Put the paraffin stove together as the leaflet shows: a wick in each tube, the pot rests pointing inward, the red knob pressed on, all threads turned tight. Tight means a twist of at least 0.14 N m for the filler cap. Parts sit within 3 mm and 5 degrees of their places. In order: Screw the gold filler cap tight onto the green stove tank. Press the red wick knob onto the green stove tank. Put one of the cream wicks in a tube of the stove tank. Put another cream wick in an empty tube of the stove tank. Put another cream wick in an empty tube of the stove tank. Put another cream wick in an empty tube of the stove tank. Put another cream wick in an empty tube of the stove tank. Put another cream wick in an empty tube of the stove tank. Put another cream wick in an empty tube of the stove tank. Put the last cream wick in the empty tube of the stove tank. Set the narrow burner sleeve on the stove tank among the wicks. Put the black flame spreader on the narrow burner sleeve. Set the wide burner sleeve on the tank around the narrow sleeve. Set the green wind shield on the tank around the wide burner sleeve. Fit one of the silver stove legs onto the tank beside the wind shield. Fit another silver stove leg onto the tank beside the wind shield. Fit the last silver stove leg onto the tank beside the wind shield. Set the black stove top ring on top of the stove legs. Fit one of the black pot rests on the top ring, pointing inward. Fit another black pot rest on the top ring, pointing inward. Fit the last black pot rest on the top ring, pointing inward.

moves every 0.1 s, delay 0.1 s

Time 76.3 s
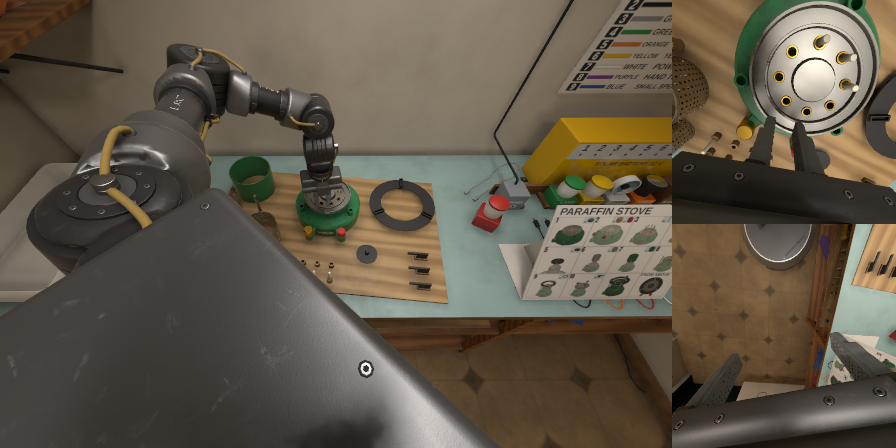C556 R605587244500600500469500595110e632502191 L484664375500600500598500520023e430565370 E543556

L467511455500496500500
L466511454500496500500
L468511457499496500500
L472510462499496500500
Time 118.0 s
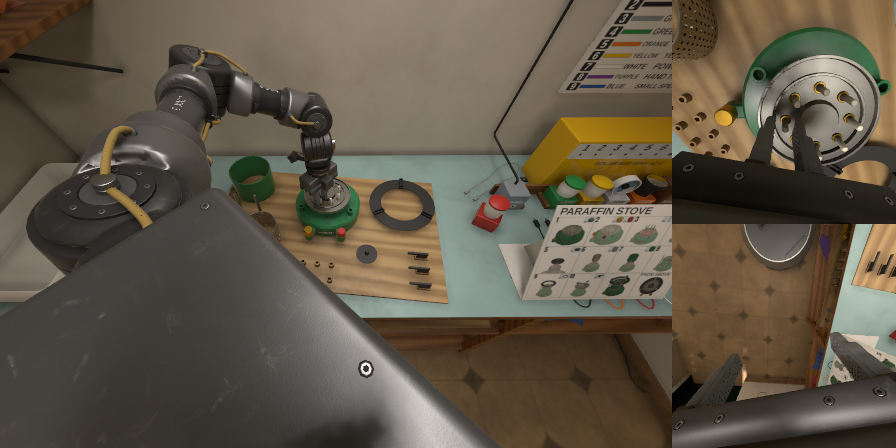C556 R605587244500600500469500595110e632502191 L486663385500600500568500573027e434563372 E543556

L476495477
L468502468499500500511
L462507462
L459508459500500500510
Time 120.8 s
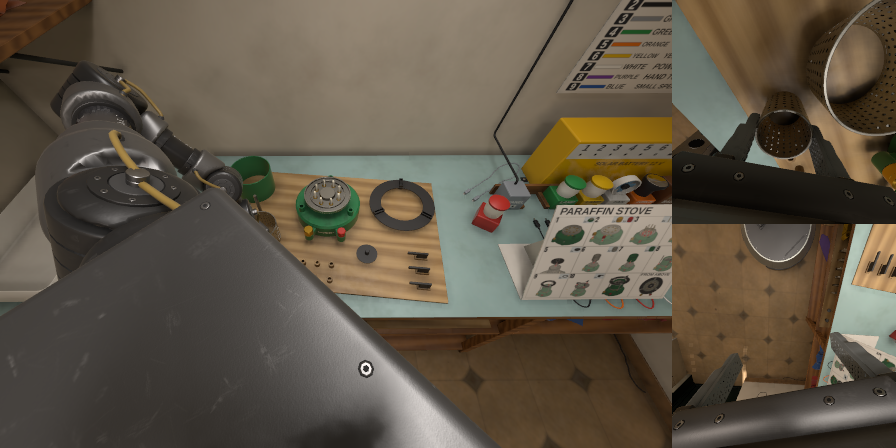C556 R605587244500600500469500595110e632502191 L441680340500600500568500573060e399564355 E543556

L510470506500497500500
L519467512500496500500
L531470521500493500500
L541476527500491500500
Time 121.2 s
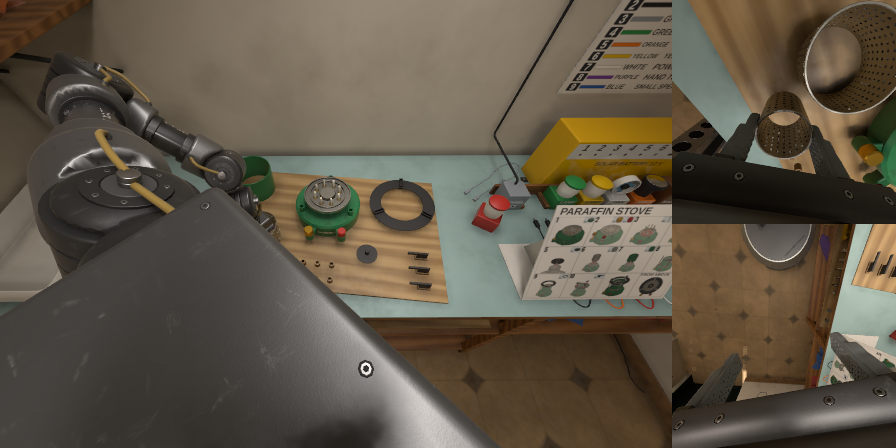C556 R605587244500600500469500595110e632502191 L447667343501600500565500576060e399560356 E543556

L545479532500490501500
L546479535500489501500
L543479537500488500500e537494520
L541479538500489500500
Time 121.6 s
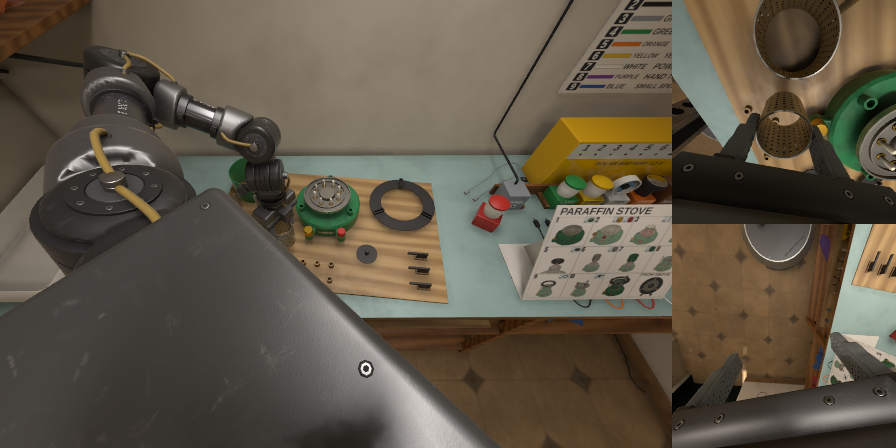C556 R605587244500600500469500595110e632502191 L465657357500600499552500585060e413560365 E543556

L538479541501489500500
L534479544501489500500
L530479547500489500500
L527480547500489500500e532487511
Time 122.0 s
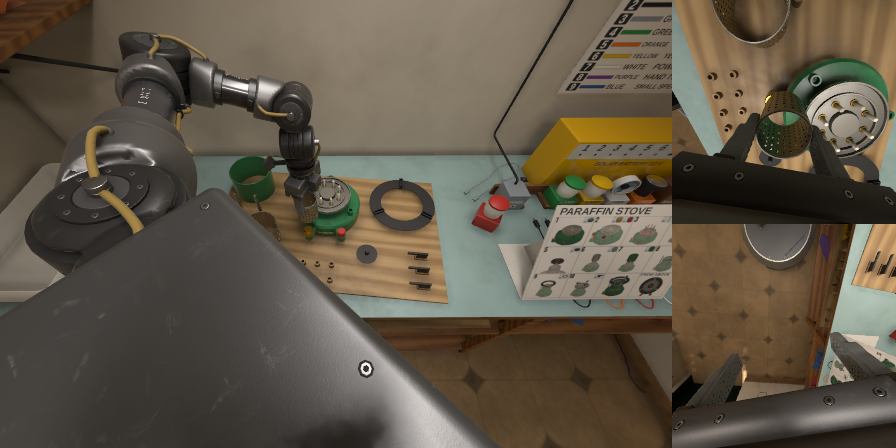C556 R605587244500600500469500595110e632502191 L479650373500600500539500592060e423557370 E543556

L523484542501491500500e531484510
L519490536501492500500e527488507
L513503525501495500500e520500504
L508514516501497500500
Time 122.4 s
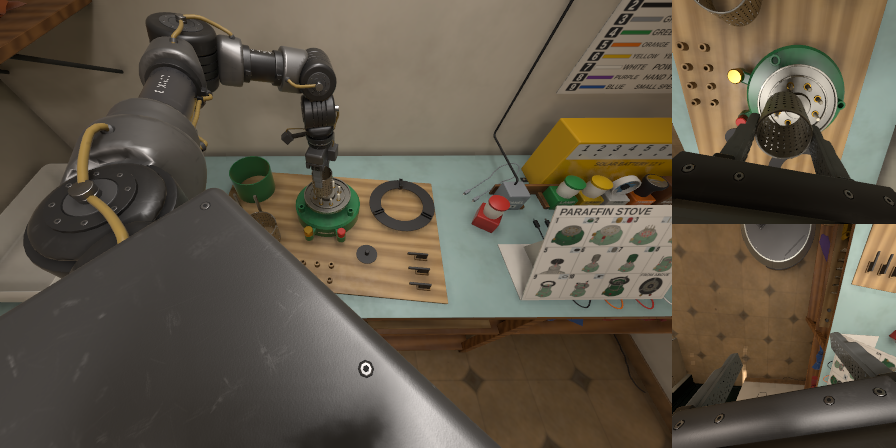C556 R605588244500600500469500595110e632502191 L490643392500600499524501597060e438553374 E543556

L502522508
L500524503
L499516500
L500505499
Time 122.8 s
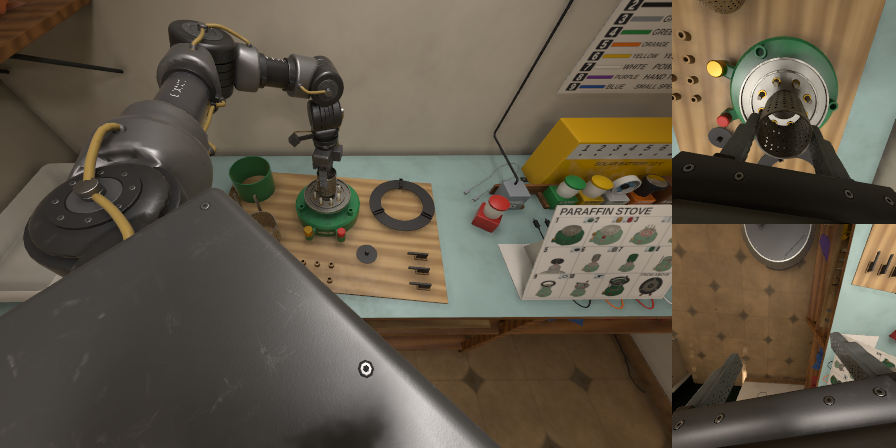C556 R605587244500600500469500595110e632502191 L491652395500600500523500597060e441557374 E543556

hold
hold
hold
hold
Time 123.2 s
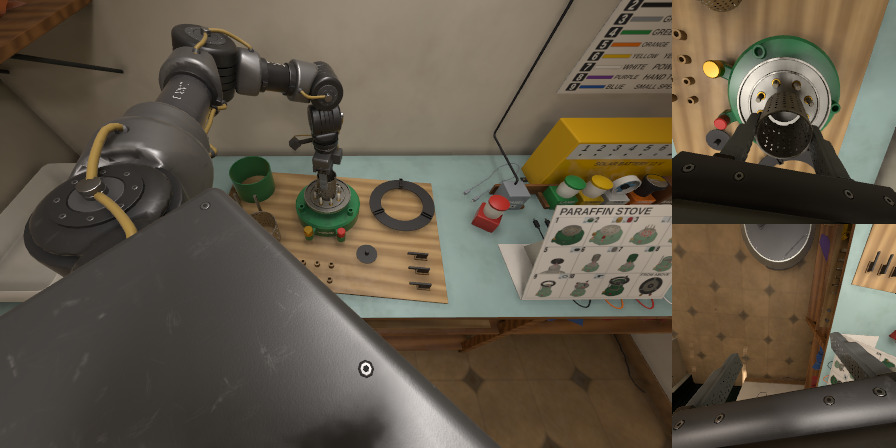C556 R605587244500600500469500595110e632502191 L491652395500600500523500597059e441557374 E543556

L500501500
L499502500
L499503500
L499504500
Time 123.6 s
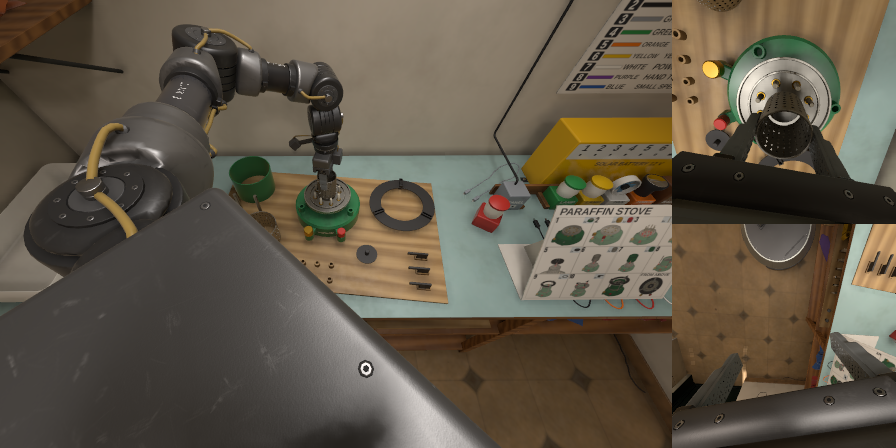C556 R605587244500600500469500595110e632502191 L491653395500600500523500597059e441557374 E543556

L500505500
L500506500
L501506500
L500505500500499500500
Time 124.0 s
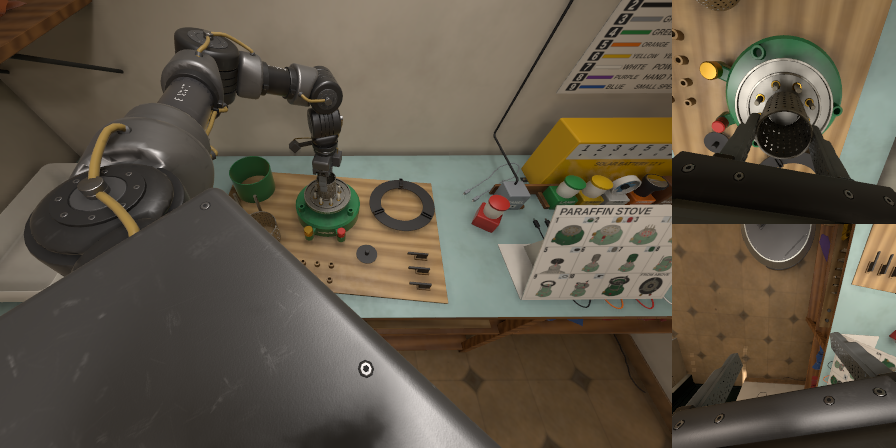C556 R605587244500600500469500595110e632502191 L491656395500600500523500597059e441559374 E543556

L500503499
hold
hold
hold
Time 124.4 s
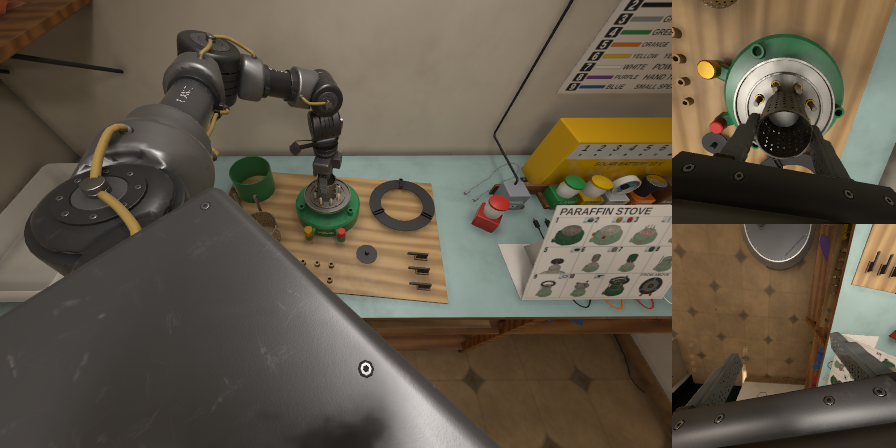C556 R605587244500600500469500595110e632502191 L491657395500600500522500598059e442559374 E543556

L500501500500500500515
hold
hold
hold
L500499500
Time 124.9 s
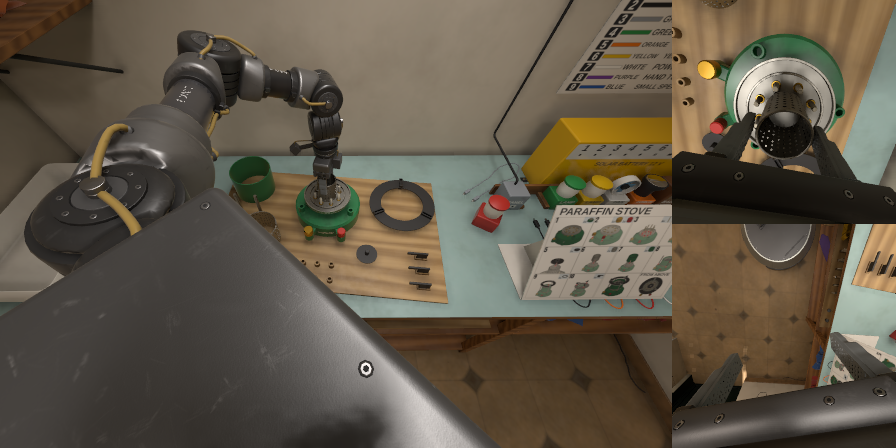C556 R605587244500600500469500595110e632502191 L491657395500600500522500597074e442560374 E543556

L500490500
L500479500
L502471499
L505468497500498500489
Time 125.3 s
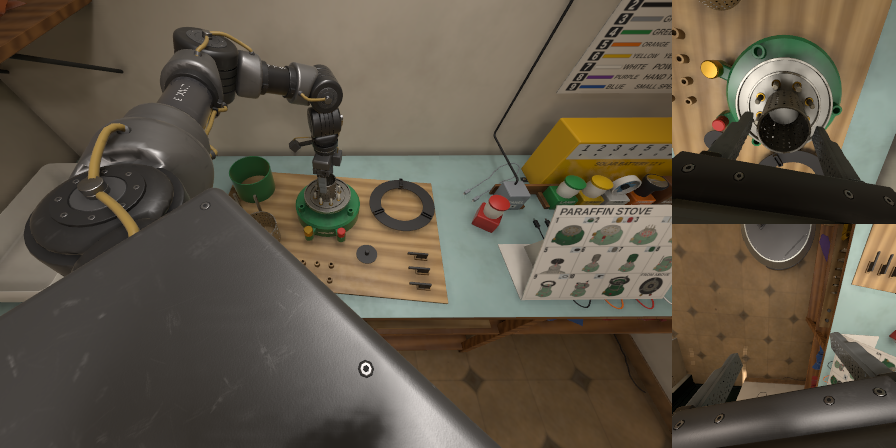C556 R605587244500600500469500595110e632502191 L491653395500600500522500597074e441558374 E543556

L511479492500495500500
L518493487499492500479
L527510481499489500500e523504503
L534522476500486500488
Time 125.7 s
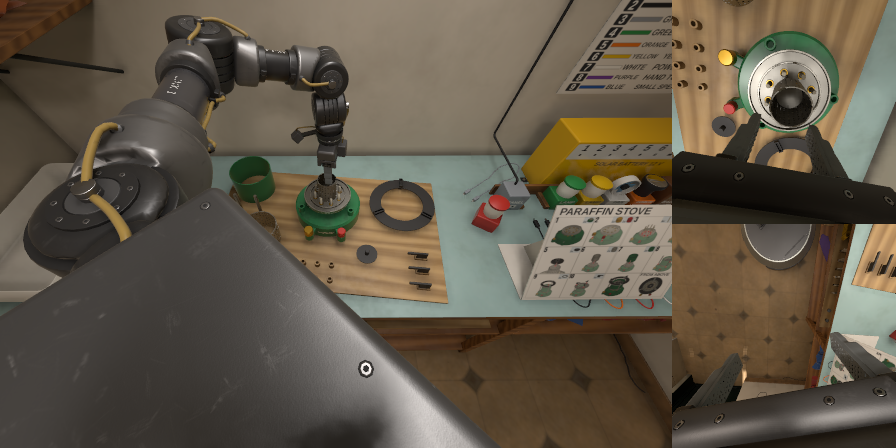C556 R605587244500600500469500595110e632502191 L497644391501600500514500599050e445555375 E543556

L537530470500484500500
L537532465500482500493
L533533461500482500500
L528533458500482500500
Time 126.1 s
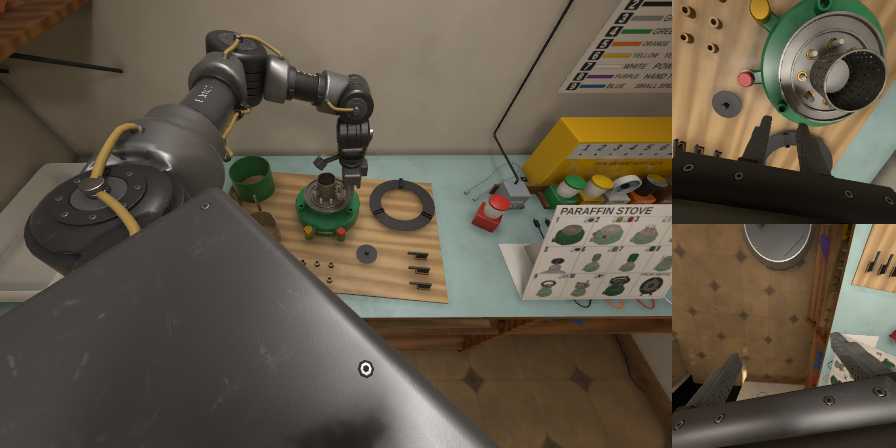C556 R605587244500600500469500595110e632502191 L512657378500600500489500599031e459564374 E543556

L522533455500482500500
L518532454500482499500e524527491
L513531458500485499500e519524491
L509532466500488500500
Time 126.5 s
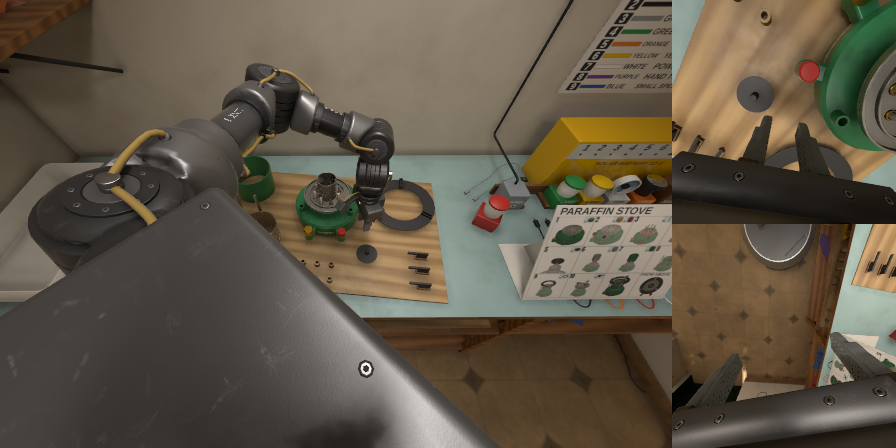C556 R605587244500600500469500595110e632502191 L521669362500600500467500594031e468573371 E543556

L506530478499492500500
L503525489500496499500
L501515497500499499500
L499506499500500500500
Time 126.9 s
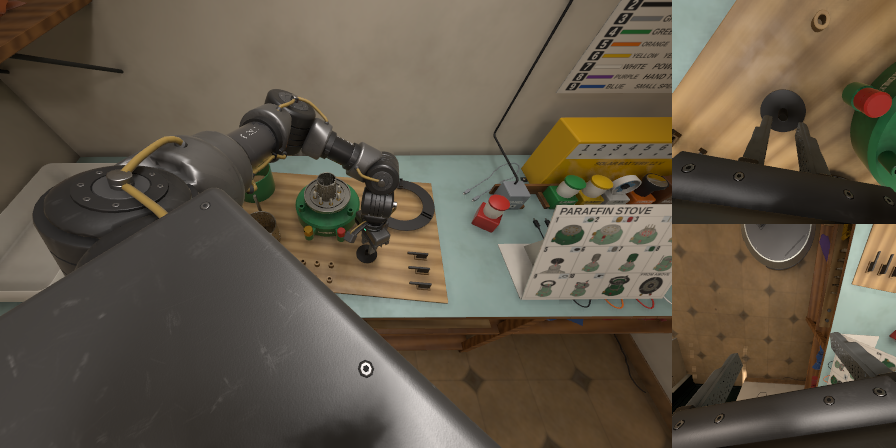C556 R605587244500600500469500595110e632502191 L524682351500600500455500589031e473583368 E543556

hold
hold
L500506500
L500511500
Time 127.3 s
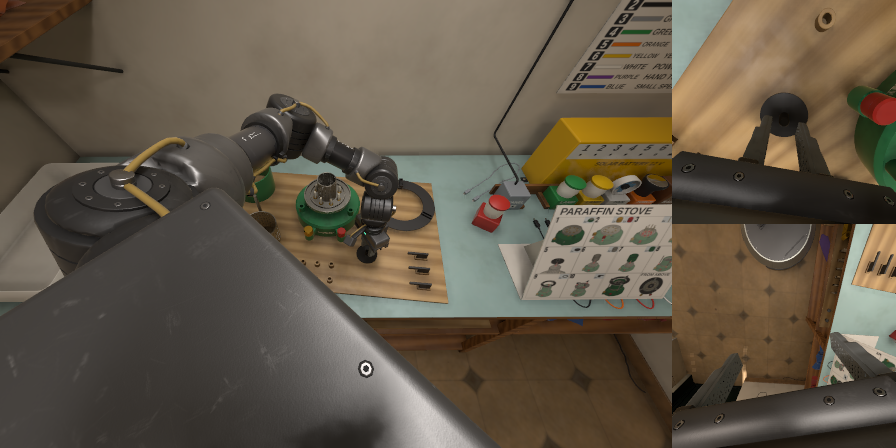C556 R605587244500600500469500595110e632502191 L524683351500600500455500589031e473584367 E543556

L499513500
L499511500
L500508500
L500504500
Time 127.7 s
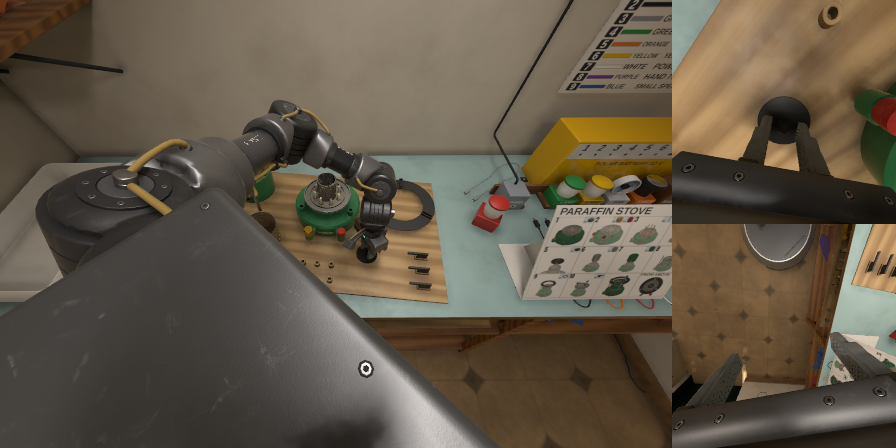C556 R605587244500600500469500595110e632502191 L523688351500600500455500589031e473587366 E543556

hold
L500500500
L500500500500500500470
hold
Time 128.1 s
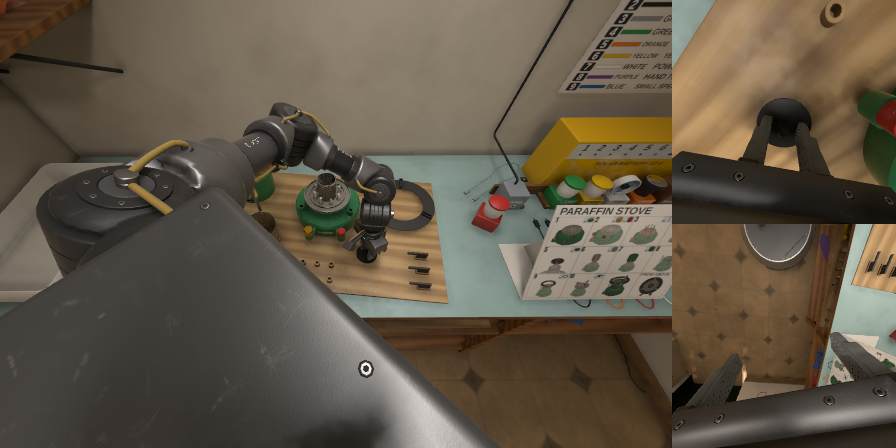C556 R605587244500600500469500595110e632502191 L523689351500600500455500589031e474588365 E543556

hold
hold
hold
hold
L500498500
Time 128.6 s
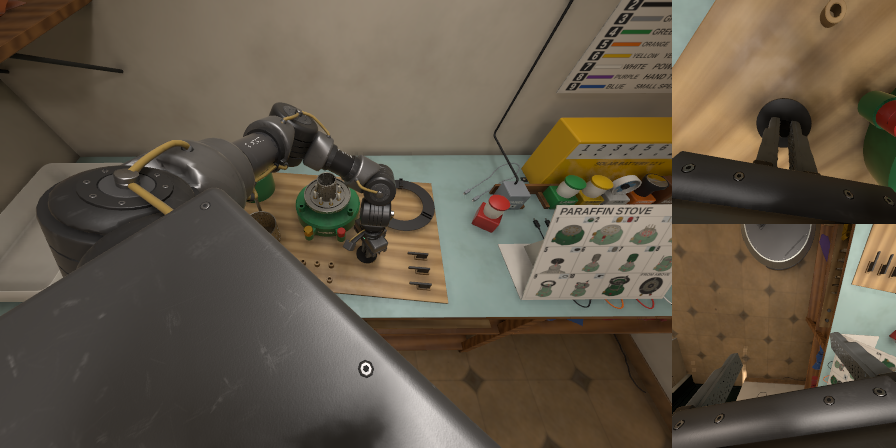C556 R605587244500600500469500595110e632502191 L523689351500600500455500589013e474588365 E543556

L500490500
L499479502
L497466506500498500500
L494457512500496500500e489472512
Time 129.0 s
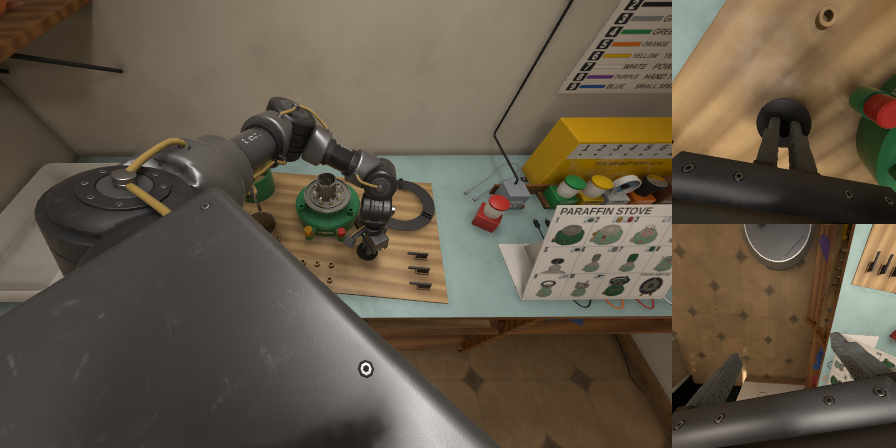C556 R605587244500600500469500595110e632502191 L523681352500600500454500589013e471583368 E543556

L491455522500493500500e484467513
L487457532499491500500
L483462538499489501500
L482466542500488501500e477471508
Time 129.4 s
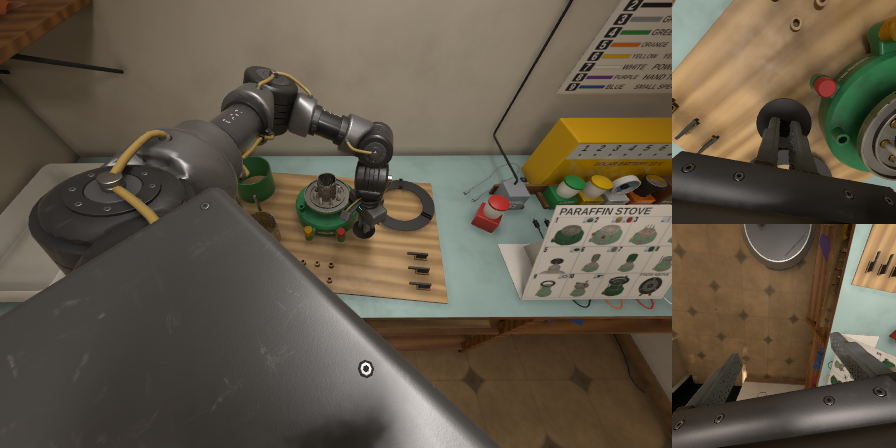C556 R605588244500600500469500595110e632502191 L518663364500600500443500582013e463570373 E543556

L481467543500488500500e479468507
L480468543500488500500e479470505
L477469542500487500500e479469503
L475470540500487500500e480473502
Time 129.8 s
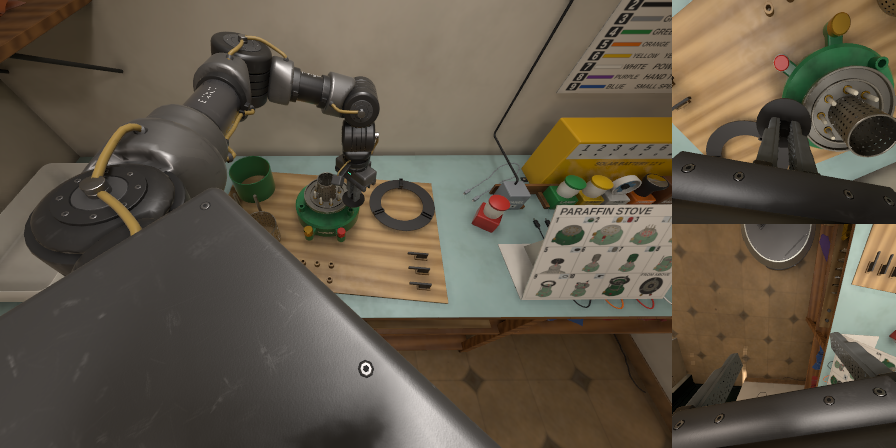C556 R605587244500600500469500595110e632502191 L509649383500600500429501570013e453557375 E543556

L474477533500488500500e481478501
L472484526500490501500e482483500
L472492517501492501500
L473499509501493500500
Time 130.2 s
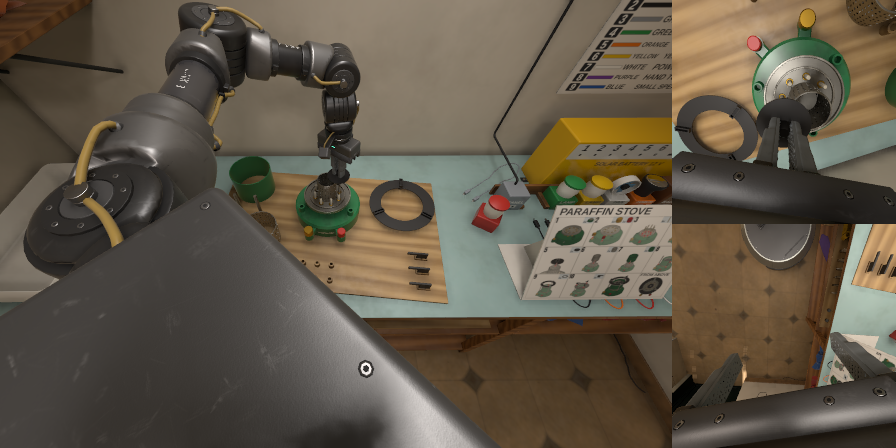C556 R605588244500600500469500595110e632502191 L497642394500600500419500559013e445550375 E543556

L480508504500495500500
L488513502
L495510501500499500500
hold
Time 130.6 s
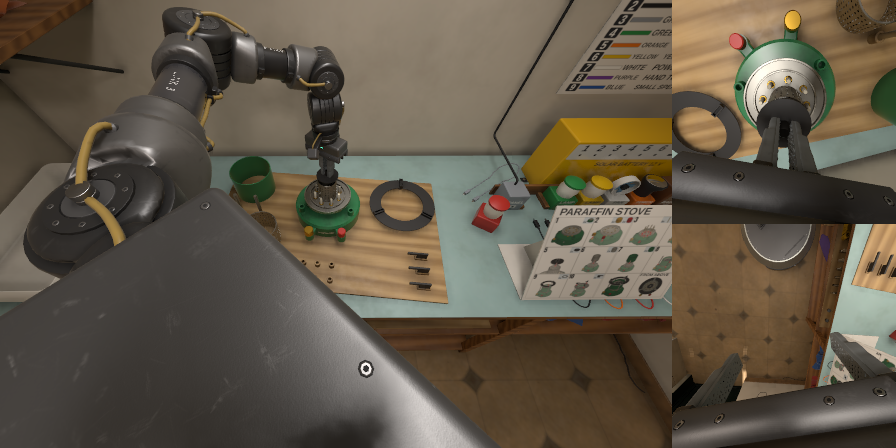C556 R605587244500600500469500595110e632502191 L491646395500600500416500555013e440552374 E543556

hold
hold
hold
hold
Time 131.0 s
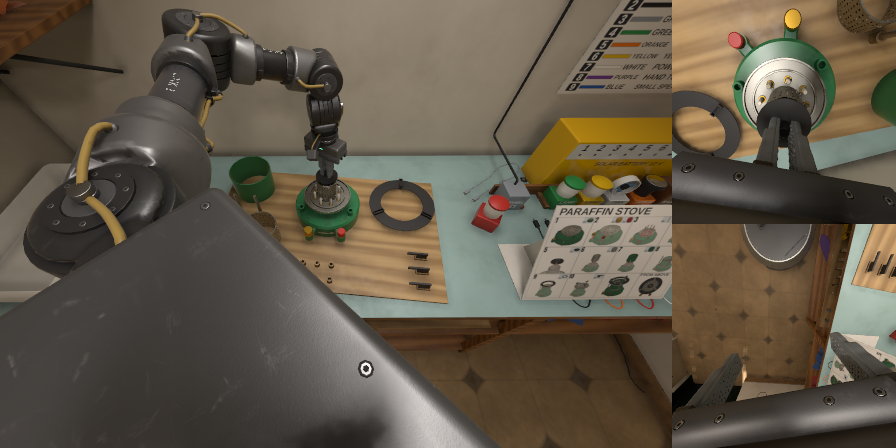C556 R605588244500600500469500595110e632502191 L491646395500600500416500554013e440552374 E543556

L500501500
L500502500
L500504499
L499505499
